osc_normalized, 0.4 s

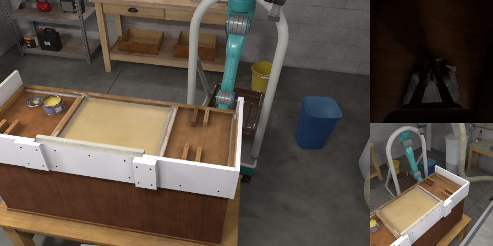R 928 -3 501, 41 -5 -91, 34 -92 21, 1. Camera 2028 221 2016, -72 -22 -66, -31 95 2

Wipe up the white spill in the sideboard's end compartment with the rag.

[0.002, -0.306, -0.001, 0.000, 0.000, 0.001, 1.00]
